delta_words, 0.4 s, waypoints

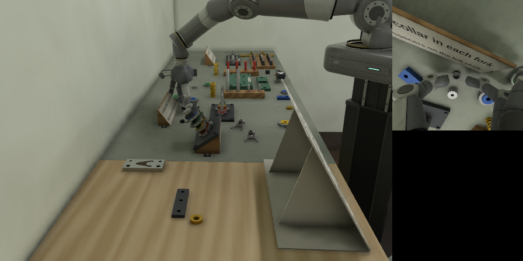R -70 529 1586, 0 100 0, -27 0 96, 33, tips 0 -29 158, 30 125 157, 0 27 161, -30 125 157. Base. Camera 552, -1 38 92, 100 3 0

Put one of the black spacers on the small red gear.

R right 1 down 14 near 2 close 15t500506500i500500500m500491499r500500500 B500500500
